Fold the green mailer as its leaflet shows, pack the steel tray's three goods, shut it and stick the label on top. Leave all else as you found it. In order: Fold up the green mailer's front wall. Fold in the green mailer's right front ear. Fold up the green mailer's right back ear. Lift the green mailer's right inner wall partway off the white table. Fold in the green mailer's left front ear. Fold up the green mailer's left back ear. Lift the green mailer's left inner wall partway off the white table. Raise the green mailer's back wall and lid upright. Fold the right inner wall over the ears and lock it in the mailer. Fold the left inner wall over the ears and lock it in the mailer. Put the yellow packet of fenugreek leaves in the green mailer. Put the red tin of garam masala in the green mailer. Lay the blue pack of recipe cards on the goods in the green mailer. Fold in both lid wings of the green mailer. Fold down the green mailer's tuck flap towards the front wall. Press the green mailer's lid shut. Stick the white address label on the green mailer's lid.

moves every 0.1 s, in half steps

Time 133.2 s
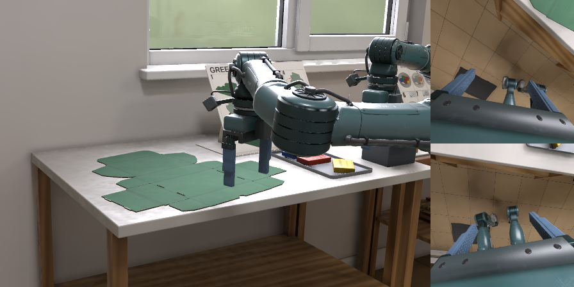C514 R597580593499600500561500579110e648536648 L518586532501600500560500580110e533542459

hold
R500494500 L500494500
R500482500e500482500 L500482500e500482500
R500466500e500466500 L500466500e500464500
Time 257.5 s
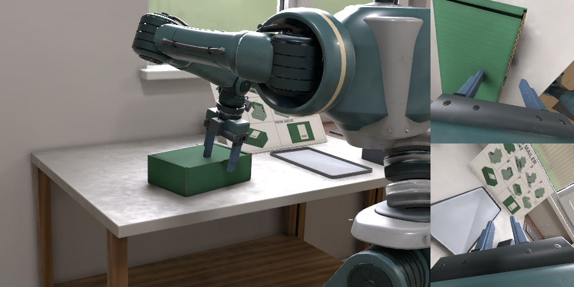C514 R606580668443534575516416551034e683504610 L505601611484598515569522431076e472520545

R588502456518498484500e506454460
R587504454520498482500
R589504470520496482500 L500502500
R597504489518496482500
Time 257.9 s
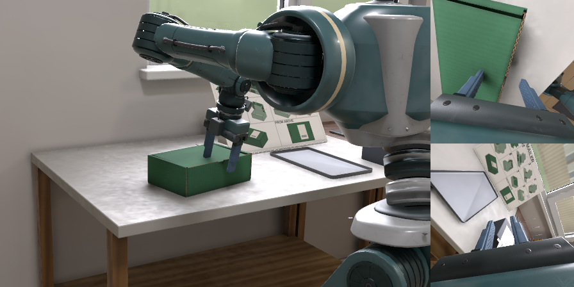C514 R626581659446531578504408539034e683495602 L505601611484598515570522431076e472519546

R600504501518496484500
R600506509518498484500
R595518519518498484500
R579530531516498483500
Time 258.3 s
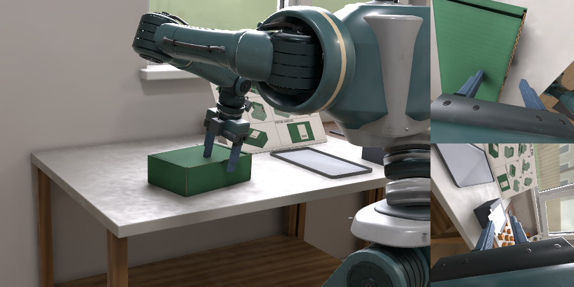C514 R647583660448527581491404527034e683494602 L505601611484598515570522431076e472519546

R536548549511498489500
R495558558
R482542539
R491516513
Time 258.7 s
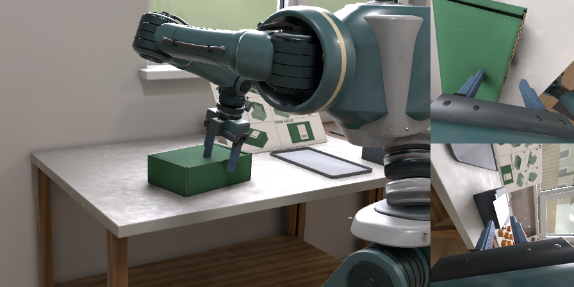C514 R650593670448525581486403521034e683505610 L505601611484598515570522432076e472519545

hold
hold
R491504515500500500496
R481508530
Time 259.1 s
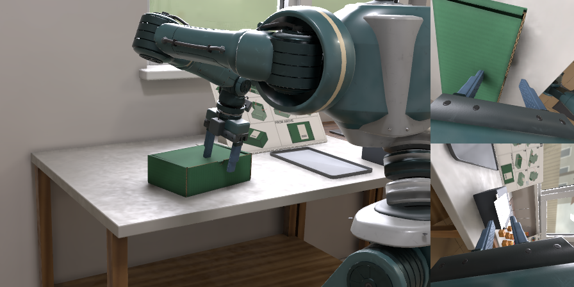C514 R649594671448526581486403522030e683506611 L505601611484598515570522431076e472519546

R479510536500502500496
R481508530
R486504519500500500494
R493498509
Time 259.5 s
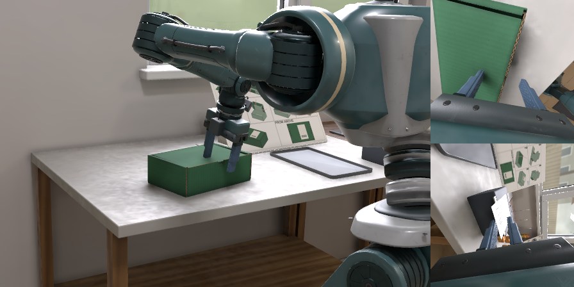C514 R645595678449526582486403522020e683508613 L505601611484598515570522431076e472519546

R498496504500500500494
hold
hold
R500500500498500500495
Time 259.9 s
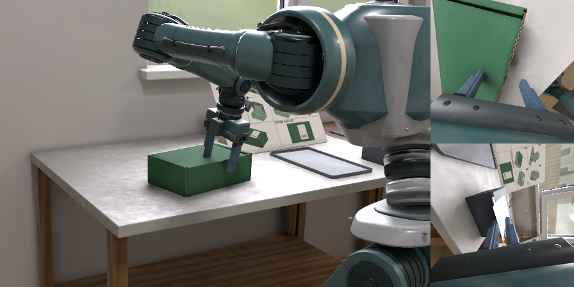C514 R645595678449525582486403521014e683508613 L505601611484598515570522431076e472519546

hold
R500500500500500500497
hold
R500500500500500500497
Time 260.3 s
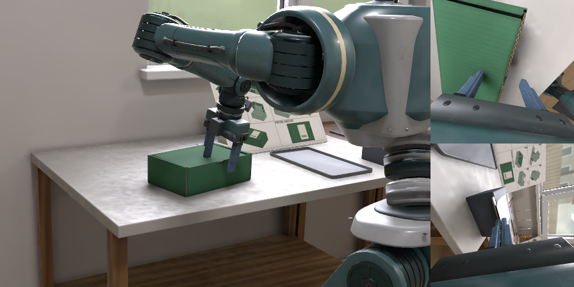C514 R645595678449526582486403522000e683508613 L505601611484598515570522431076e472519546

hold
hold
R500478498e508484477 L492460501
R502456496 L482422502498498498495
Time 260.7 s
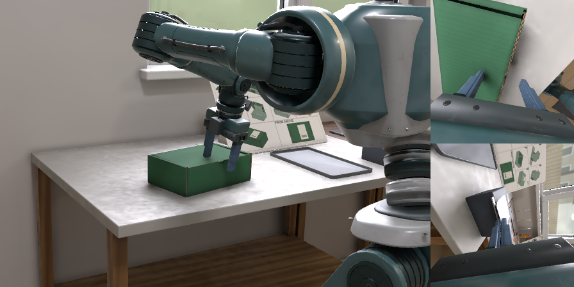C514 R645593678449526582486404522000e683507611 L504598611484598515570521431076e471518545

R507444489 L478428500500484496500
R506444480 L478464500501470494494
R493442465502498500500 L474480504501464492495
R475444447 L470482501499464492494
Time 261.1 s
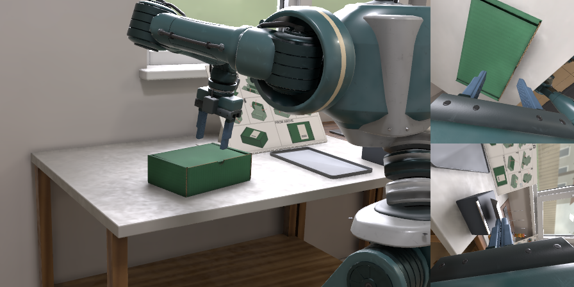C514 R645581673448526582486403522000e684496602 L499587611486598512582518445066e469513541

R442464450502496502500 L468482501499464492500
R413486462504494504500 L466482503501462492495
R400500473 L466484503501462492500
R396502476502496502500e508536519 L466484503501464492496
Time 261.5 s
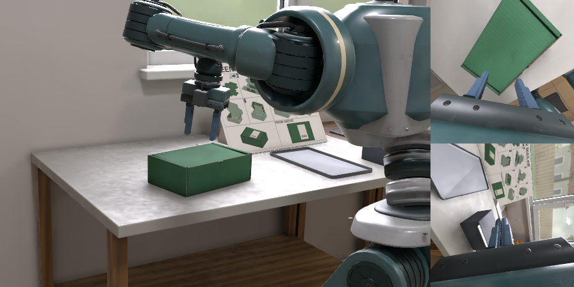C514 R629576664446524581487403520000e684495599 L491583611490599509595512471056e468513539

R398502497504494502500e507546535 L466484501501464492500
R400502519504492502500 L468486501501464492496
R401504529502492502500 L472488503501466490500
R399504529502494502500 L476490502501466488496e495496489
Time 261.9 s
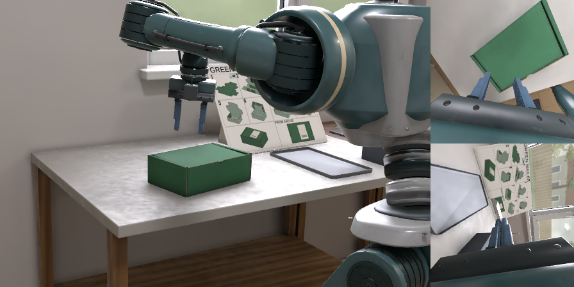C514 R607576667442521579488402517000e684506609 L485580612494600507600506497048e466513536

R399502523502496502500 L478490502503466484500
R398500515502496502500 L480490502504466482497
R397502505502496500500 L482494502504468482500
R396502494502498500500 L484494501506468482497
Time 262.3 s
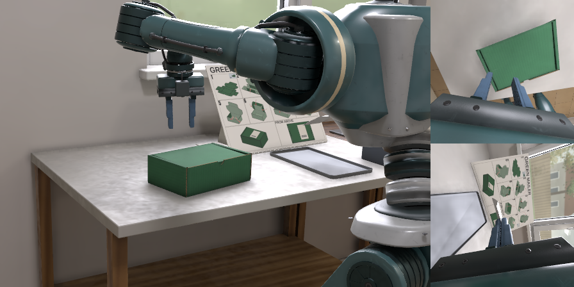C514 R584577670439519577489402516000e677519624 L480578612505599509597493522041e465514533

R399502485502498502500 L486494501506468482500
R400500475502496502500 L486494501506468482496
R403500463 L486496503506468482500
R408500453502498500500 L486496503504470482500
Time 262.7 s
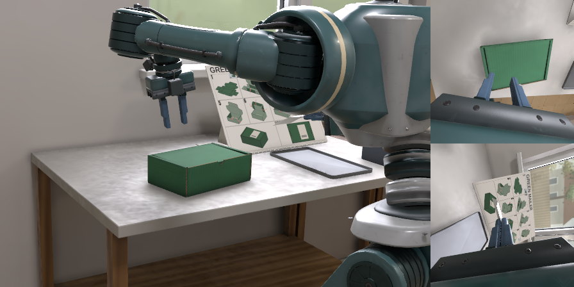C514 R562577665438518576489402514000e663534638 L477577613515598516587479544034e462517529

R415500444502496502500e412558544 L490496501503482490500
R419502438502496502500
R426502429502496502500 L502500500500500500500
R431502421502496502500
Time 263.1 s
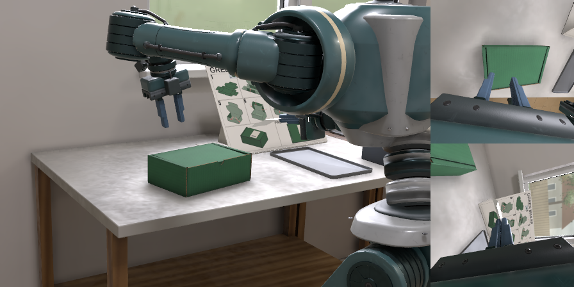C514 R545577651436516575490401513000e643547646 L476576613518597518582475551034e461517527

R431500419504494502500e399560507
R429502425504494502500e398554501
R419502444504494502500e398546493
R405504459e399538489
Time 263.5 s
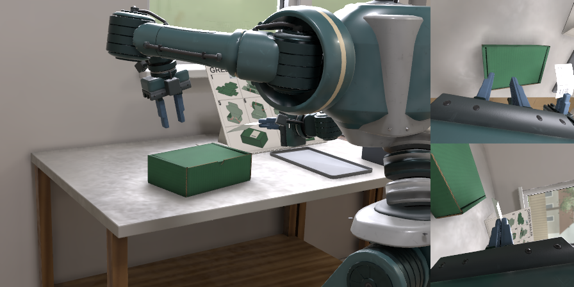C514 R529578636433513573491401510000e621559646 L476577613518597518582475551034e461518528

R401504465502496502500e399530481
R403508461502496502500e404526475
R410514454e407528465
R418516450e415526460
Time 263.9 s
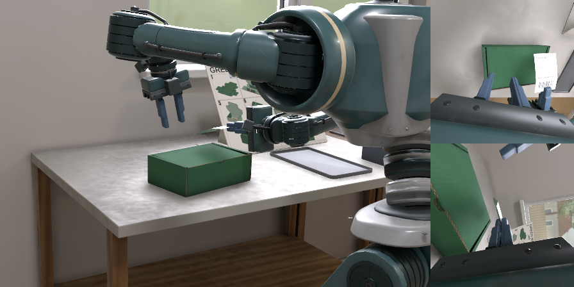C514 R507579627431512572492401509000e599566640 L476576613518597518582475551034e461518528

R453510468
R485504489
hold
hold
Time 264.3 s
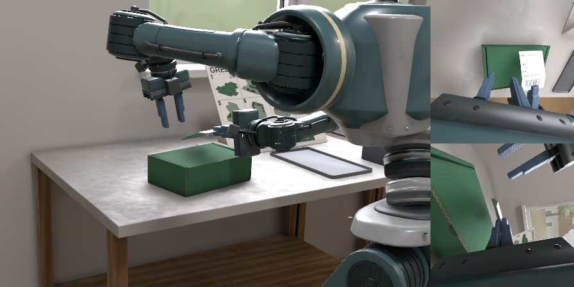C514 R501580623431512572492401509000e592568637 L476576613518597518582475551034e461517528

hold
hold
R500512496 L512512527491490507500
R501524492 L525522553480480516500e545490582
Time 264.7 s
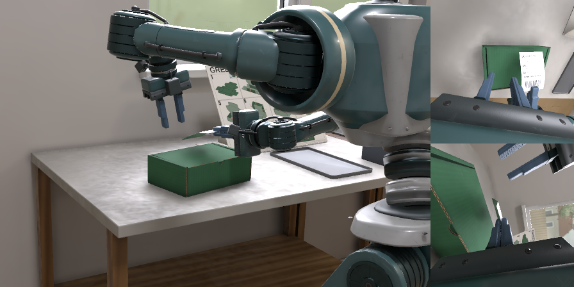C514 R501581622431512571492401509000e593568636 L476577615516597516581478554034e463517531

R501528490 L534528563476476520500e564488606
R501526490 L533528559478478520500
R503524490 L530534549485484515500
R505522492 L532542543491490509500
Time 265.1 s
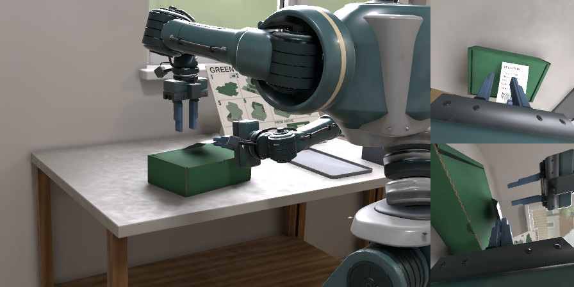C514 R502587620431512571492401509000e592571634 L484584627501600502574498568034e477518552

R505520494 L529550535496494504500
R505520494 L527552531
R502512496 L516544518
L505532507
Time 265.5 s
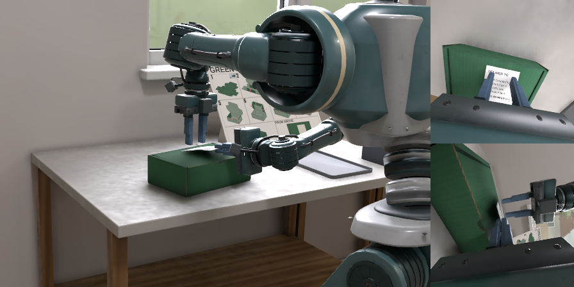C514 R502591619431512571492401509000e593573633 L489594633500600499572501570034e486525560

R500500500 L500526500
L500524500
L500516500
hold
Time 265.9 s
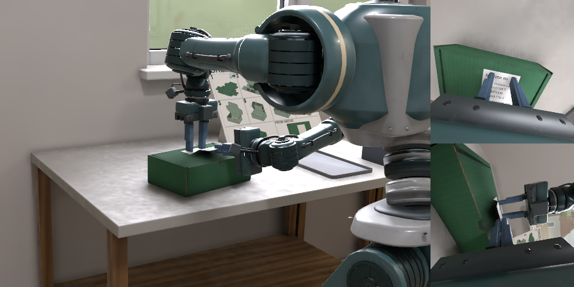C514 R502591619431512571492401509000e593573633 L489598633500600500572500570034e486527560

hold
R500500500500500500513
hold
hold
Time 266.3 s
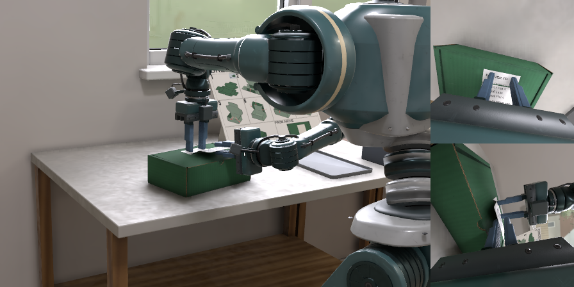C514 R502591619431512571492401509013e593573633 L489598633500600500572500570034e486527560

hold
R509498493500500500503
R524492480
R544480476498500500504e515498507 L498510500
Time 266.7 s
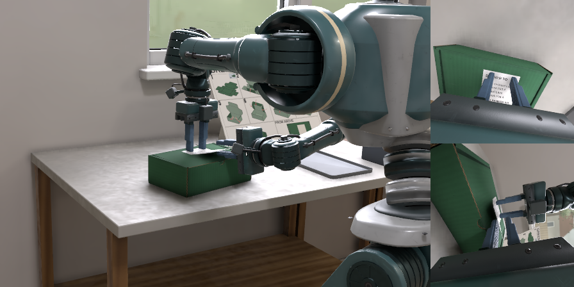C514 R504590617431512571492401509016e594573633 L490598633500600500572500570034e486527560

R564466482e529492517
R570462504490504499510e544488524 L496502500
R561470534478508500500e556482529 L496486500
R551478553468510501511e565476532 L511478485e483472486
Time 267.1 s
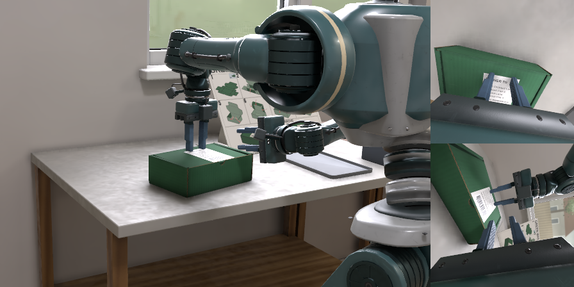C514 R518584618432518571492402517030e603570638 L489597633500600500572500570034e486527560

R549482559464510503500e571470533 L540482458
R549482561464510503511e574464527 L545502452
R547482561466510501500e576458525 L524524474
R547482561466510501512e576452521 L507528495
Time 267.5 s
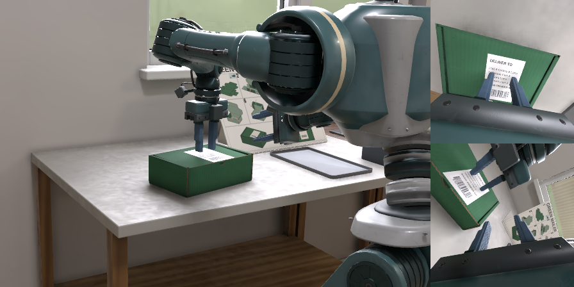C514 R528580631437537569495410543050e619563644 L496597626500600500572500570034e480522555

R547482561464512501500 L500516500
R547484557464510501511
R547484557464510501500
R536486546472508499500 L500500500
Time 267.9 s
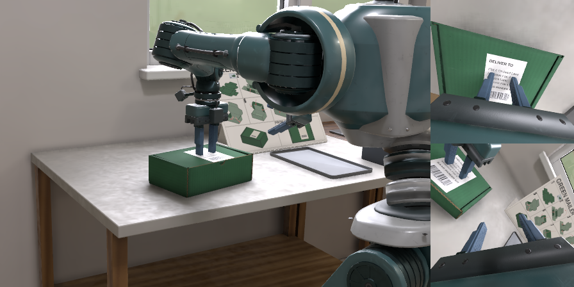C514 R539575644442554561500425566070e637550647 L496598626500600500572500570034e480523555

R516494522 L500486500
L513478487
L538484461
L542504456
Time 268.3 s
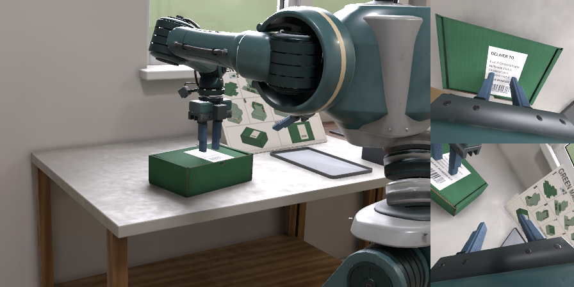C514 R541575647443557559501429570070e641547647 L500595622500600500572500570034e478521553

L522524476
L505528494
L500516500
hold
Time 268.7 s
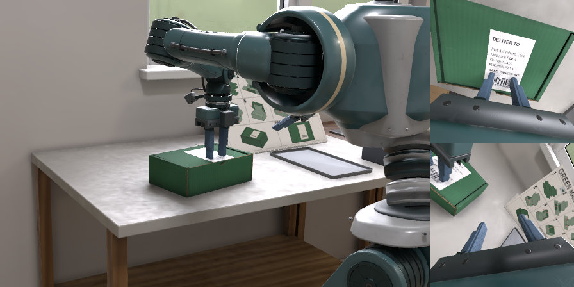C514 R541575646443557559501429570070e641547647 L503599619500600500572500570034e477522552

hold
hold
hold
L496468498e497476494
L489432491500500500511e489454485
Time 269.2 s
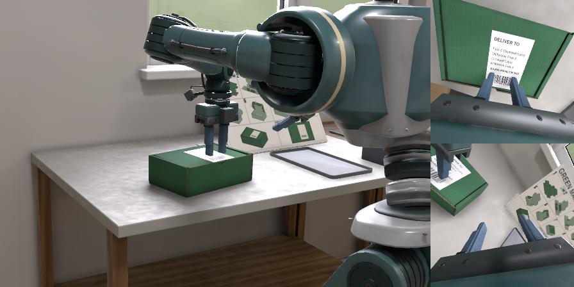C514 R541575647443557559501429570070e641547647 L502594619500600500572500570034e477520551

L472426473
L458448452498500500520
L443464439
L440472434500500500514
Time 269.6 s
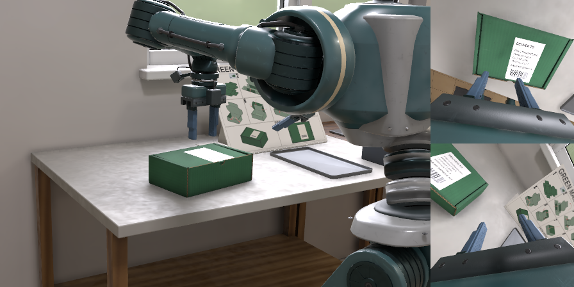C514 R541575647443557559501429570070e641547647 L492583608500600500572500570061e469512541

L438476430e459480422
L438478432500500500513e467478423
L438478432
L438478432498500500514
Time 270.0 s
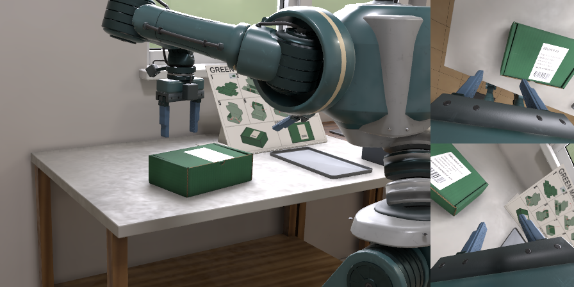C514 R541575647443557559501429570070e641547647 L479578593500600500572500570083e461509523

L438476432
L442480436
L463488460
L489496487
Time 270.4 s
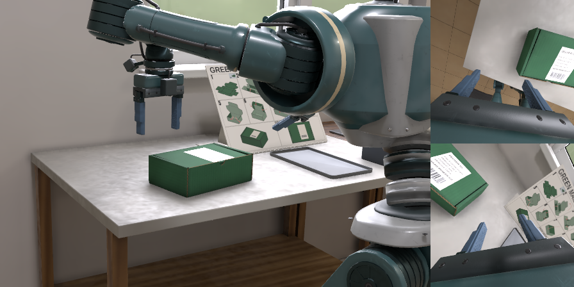C514 R541575646443557559501429570070e641547647 L469574582500600500572500570090e458508509

hold
hold
hold
hold
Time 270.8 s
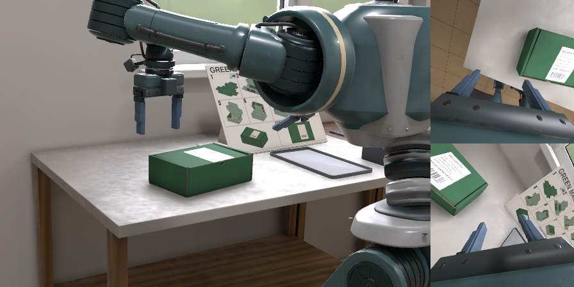C514 R541575647443557559501429570070e641547647 L469574582500600500572500570090e458508509

hold
hold
hold
hold
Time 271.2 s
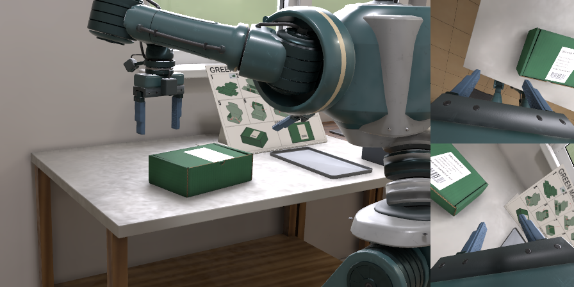C514 R541575647443557559501429570070e641547647 L469574583500600500572500570090e458508509

done
